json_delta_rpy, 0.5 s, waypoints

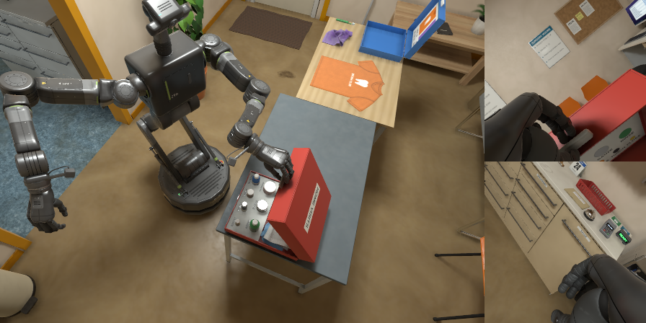R 274 -655 1061, 1 0 -100, 74 -67 0, 24, tips 15 27 124, 21 67 125, 4 66 125, -12 67 122, -28 69 109. L 695 -13 1118, 55 16 -82, -79 -22 -57, 14, tips 15 -27 125, 23 -57 125, 6 -54 125, -10 -40 66, -21 -39 60. Base. Camera 892 -447 1949, -36 38 -85, 69 72 3

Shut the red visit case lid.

{"right": {"position": {"x": 0.5, "y": 0.1, "z": 0.1}, "rotation": {"roll": -0.1, "pitch": 0.0, "yaw": 0.0}, "thumb": {"thumb_x": 0.1, "thumb_y": -0.2, "thumb_z": 0.0}, "index": {"index_x": 0.1, "index_y": 0.3, "index_z": 0.2}, "middle": {"middle_x": 0.0, "middle_y": 0.3, "middle_z": 0.1}, "ring": {"ring_x": -0.7, "ring_y": -0.4, "ring_z": 0.0}, "little": {"little_x": 0.9, "little_y": 0.1, "little_z": 0.4}}, "left": {"position": {"x": -54.1, "y": -23.4, "z": -39.2}, "rotation": {"roll": 0.5, "pitch": -1.6, "yaw": 0.1}, "grip": 0.00, "thumb": {"thumb_x": 2.0, "thumb_y": -24.7, "thumb_z": -7.1}, "index": {"index_x": -2.2, "index_y": 10.7, "index_z": -3.2}, "middle": {"middle_x": -1.1, "middle_y": 10.3, "middle_z": -4.7}, "ring": {"ring_x": 0.0, "ring_y": 0.0, "ring_z": -4.0}, "little": {"little_x": 1.0, "little_y": -0.1, "little_z": -3.1}}, "base": {"forward": 0.1, "left": 0.0, "turn_left": 0.0}}
